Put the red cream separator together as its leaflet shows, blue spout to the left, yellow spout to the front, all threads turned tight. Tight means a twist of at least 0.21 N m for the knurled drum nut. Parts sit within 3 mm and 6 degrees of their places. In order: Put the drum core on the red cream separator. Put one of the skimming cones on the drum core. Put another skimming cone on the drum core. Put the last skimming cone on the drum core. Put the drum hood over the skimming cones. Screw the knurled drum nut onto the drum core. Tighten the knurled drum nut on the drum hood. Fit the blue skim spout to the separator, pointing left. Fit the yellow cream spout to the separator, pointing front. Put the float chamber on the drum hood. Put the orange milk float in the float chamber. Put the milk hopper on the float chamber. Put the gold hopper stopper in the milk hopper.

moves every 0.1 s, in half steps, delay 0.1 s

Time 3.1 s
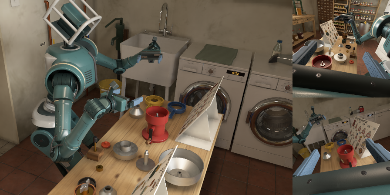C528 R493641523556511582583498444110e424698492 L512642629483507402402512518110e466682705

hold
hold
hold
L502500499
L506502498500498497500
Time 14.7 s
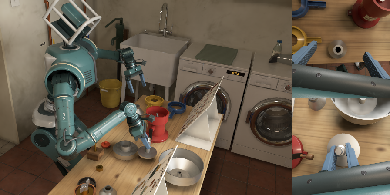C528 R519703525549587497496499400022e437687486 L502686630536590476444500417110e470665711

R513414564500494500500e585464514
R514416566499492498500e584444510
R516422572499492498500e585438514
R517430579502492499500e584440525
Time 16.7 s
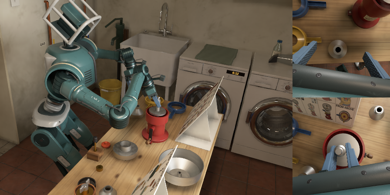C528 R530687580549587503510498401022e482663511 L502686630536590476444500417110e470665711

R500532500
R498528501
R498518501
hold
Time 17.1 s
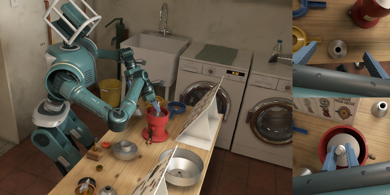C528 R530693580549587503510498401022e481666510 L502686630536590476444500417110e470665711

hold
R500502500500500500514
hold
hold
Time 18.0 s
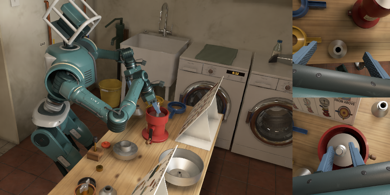C528 R530691580549587503510498401040e481665510 L502686630536590476444500417110e470665711

R513432487500504500540
R529430469500508500500
R550454447500514497500
R565484431500518497500
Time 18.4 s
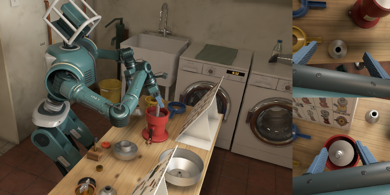C528 R536678574550587501505498400076e482659509 L502686630536590476444500417110e470665711

R571506423500522497500
R570518424500522497500
R566536429499522496500
R562552433499522496500
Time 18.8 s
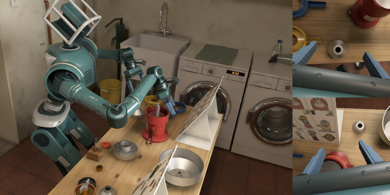C528 R551682557551586493489498401080e480659506 L502686630536590476444500417110e470665711

R555568441499522496500
R549578446500522497500
R547582450500522497500
R545580451499522496500
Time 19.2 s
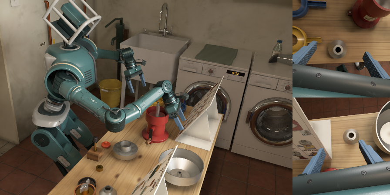C528 R562697545551585484473498404080e478664506 L502686630536590476444500417110e470665711

R541578455499520496500
R537570460500516497500
R528552470500512497500
R518534484500508497500
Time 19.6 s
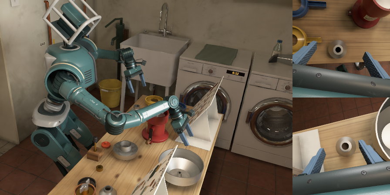C528 R569711536550584478461499408080e479669509 L502686630536590476444500417110e470665711

R508516494
hold
R500502500500502500500
hold
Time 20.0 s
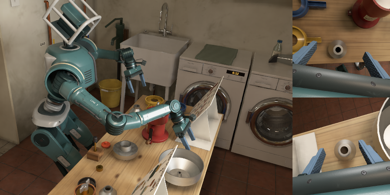C528 R570713535550583477459499409080e479670509 L502686630536590476444500417110e470665711

R500500500500500500500
R500502500500498500467
R500522500
R500544497
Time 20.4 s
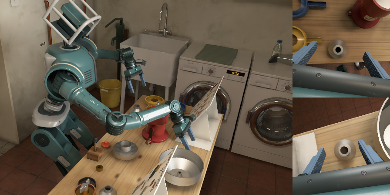C528 R570715535550583477459499409069e479670510 L502686630536590476444500417110e470665711

R500552497499500498500
R500546497
R500528500
hold
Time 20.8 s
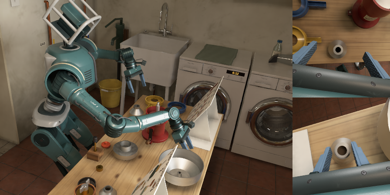C528 R570724534551583476459499409047e478674511 L502686630536590476444500417110e470665711

hold
hold
R500500500500500500480
hold
hold
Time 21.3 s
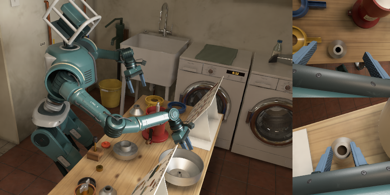C528 R570724534551583476459499409034e478674511 L502686630536590476444500417110e470665711

hold
hold
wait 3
R498474501
R497446505500498500500
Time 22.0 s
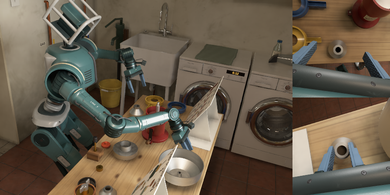C528 R570723534551583476459499409033e478673510 L502686630536590476444500417110e470665711

R490420513500492500500
R482410519501486502500
R480402523500484500500
R479400525500484500500
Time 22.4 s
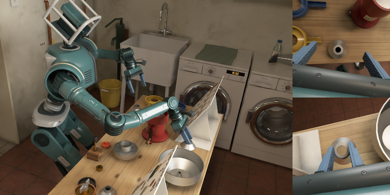C528 R567704538553583481467499405033e478667506 L502686630536590476444500417110e470665711

R477400526500484500500
R477400526500484500500
R476402527500484500500
R474404531501484502500
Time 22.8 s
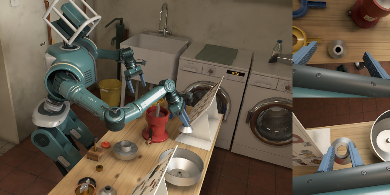C528 R562683544555583488479499402033e479659504 L502686630536590476444500417110e470665711

R464412541501484502500
R453426553500482500500
R441448564500482500500
R434468571500482500500
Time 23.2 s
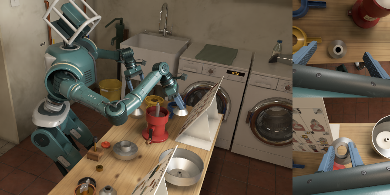C528 R553667555556583495491500400033e480653505 L502686630536590476444500417110e470665711

R430486576498482501500
R429496577498484501500
R430508573501486502500e510500515
R437518568501486502500e507488509
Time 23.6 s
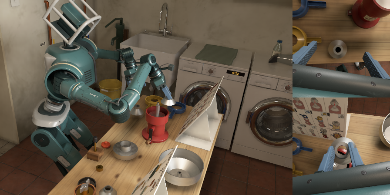C528 R538665571556583502503500400033e483653508 L502686630536590476444500417110e470665711

R451524551500488500500e505490506
R466524535500490500500
R484516518
hold
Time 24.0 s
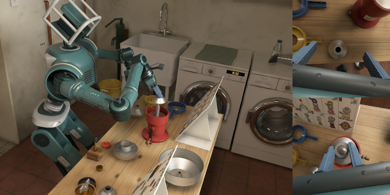C528 R530670580555583506510500401033e483652509 L502686630536590476444500417110e470665711

hold
hold
R502522499
R502546499
R500558500
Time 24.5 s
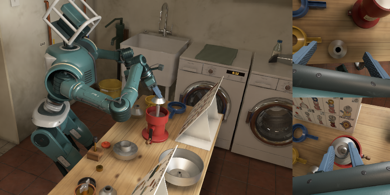C528 R530673580555583505510500401033e483655509 L502686630536590476444500417110e470665711

R500558500
R500558500
R500558500
R500552500
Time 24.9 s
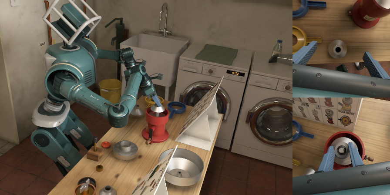C528 R530686580555583505510500401033e481661507 L502686630536590476444500417110e470665711

R499544498
R500524500
hold
hold
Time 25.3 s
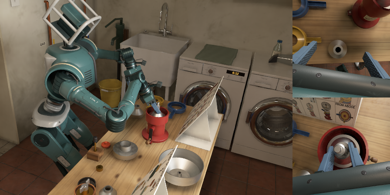C528 R530693579555583505510500401033e479664507 L502686630536590476444500417110e470665711

R500500500500500500513
hold
hold
hold
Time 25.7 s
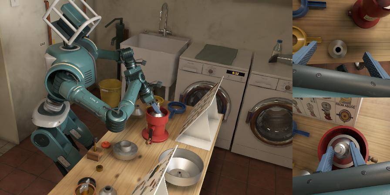C528 R530693580555583505510500401046e479664507 L502686630536590476444500417110e470665711

hold
R500500500
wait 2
R500474500500500500534
R498448497
R491428482500504500500
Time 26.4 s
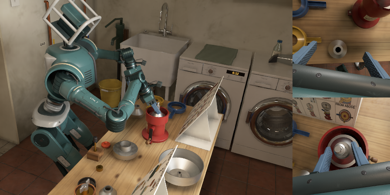C528 R530689579555583506510500401055e480661507 L502686630536590476444500417110e470665711

R483426460500510503500
R471442431500516503500
R459466410501522502500
R455480398501524502500
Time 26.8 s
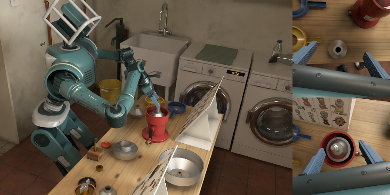C528 R525676569555584501502500400080e476656499 L502686630536590476444500417110e470665711

R455484398500524503500
R455486398500526503500e432478434
R453490396500526503500
R452496398501526502500
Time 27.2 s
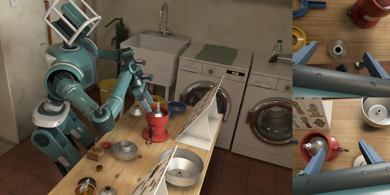C528 R516672547553584492483501401080e461652484 L502686630536590476444500417110e470665711

R453504399500526503500
R453510399500526503500
R454520401500526503500
R454530401500526503500
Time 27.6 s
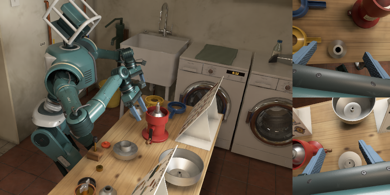C528 R505673526550585482465501406080e439648473 L502686630536590476444500417110e470665711

R455538405501526502500
R455548408501526502500
R459554413500524503500
R460560414500524503500e411462504
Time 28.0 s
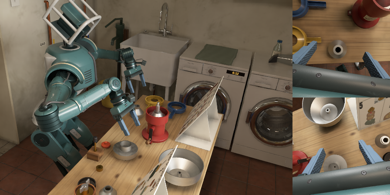C528 R496682505544586474448501415080e414639469 L502686630536590476444500417110e470665711

R460564417501524502500e427466512
R461564419501524502500
R461564419500524503500
R461564419500524503500
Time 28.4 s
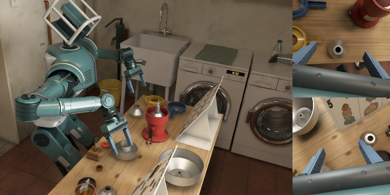C528 R487696487538586467434500425080e401632472 L502686630536590476444500417110e470665711

R459564420500524500500
R463558427500522500500
R469548438501518502500
R480534455501514502500
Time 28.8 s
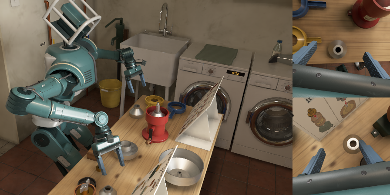C528 R479708471531587461422500437080e397628473 L502686630536590476444500417110e470665711

R486522473498508501500
R493510488498504501500
hold
hold
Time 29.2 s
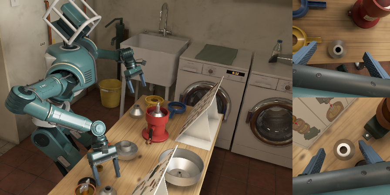C528 R476712466528587459419499442080e397628473 L502686630536590476444500417110e470665711

hold
hold
R501524502500500500467
R501546502
R503554500
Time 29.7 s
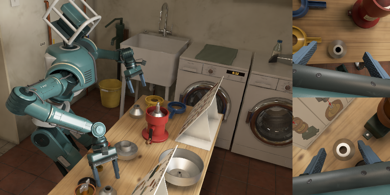C528 R476717466528587459419499442067e399630472 L502686630536590476444500417110e470665711

R501546502
R498528501
hold
R500500500
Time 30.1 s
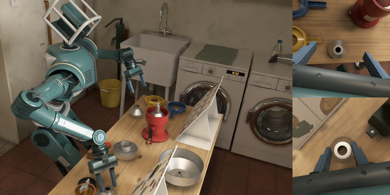C528 R476724466528587459419499442047e402632471 L502686630536590476444500417110e470665711

hold
R500500500499500498480
hold
hold
hold
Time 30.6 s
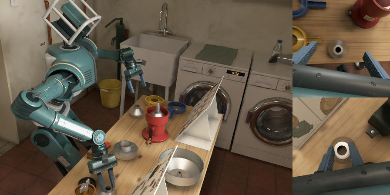C528 R476724466529587459419499442033e402632471 L502686630536590476444500417110e470665711

hold
R500498500500500500494
hold
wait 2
R504474505500498500500
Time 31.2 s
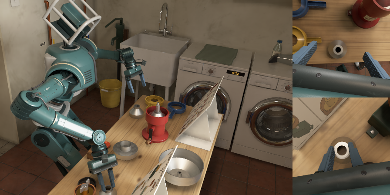C528 R476723466529587459419499442033e402632471 L502686630536590476444500417110e470665711

R507446512500496500500
R515424532500488500500
R522416547501482502500e478492507
R528410554501478502500e480498503
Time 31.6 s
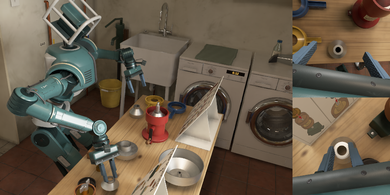C528 R479709472532587461424499435033e398629473 L502686630536590476444500417110e470665711

R529410556500478500500
R528410557500478500500
R528412557500478500500
R530414560500478500500
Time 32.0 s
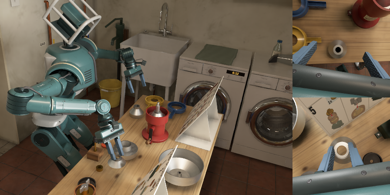C528 R485689485537587467435499424033e397630473 L502686630536590476444500417110e470665711

R532418566500478500500
R536424574500476500500
R538434577500476500500
R540444583500476500500
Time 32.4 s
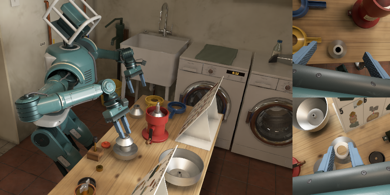C528 R493673500542587474449499414033e410637470 L502686630536590476444500417110e470665711

R544454590502476499500
R546466596502476499500
R547476598500476500500
R548486599500478500500e632530544
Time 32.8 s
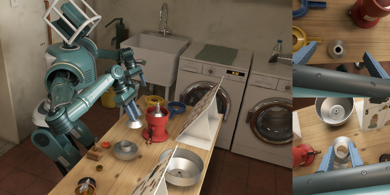C528 R503665520546587483466500406033e439648473 L502686630536590476444500417110e470665711

R548494602500478500500e610500545
R547496604500478500500e592476545
R547498601502478499500e581470551
R547500601502478499500e575472553
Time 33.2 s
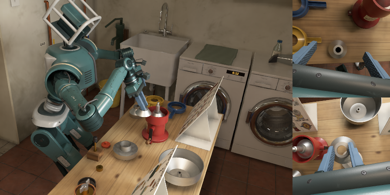C528 R513664542548587490481500402033e460645483 L502686630536590476445500417110e470665711

R547502604502478499500e573480560 Le498500501
R547502604502478499500
R547506601500478500500
R543514596500478500500
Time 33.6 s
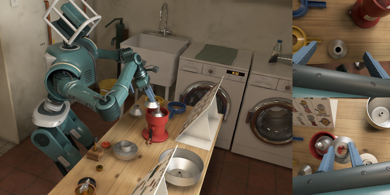C528 R523665564549587498497499400033e476643498 L502686630536590476444500417110e470665711

R541520590502478499500
R532522569502482499500
R523520548502488499500
R511512524
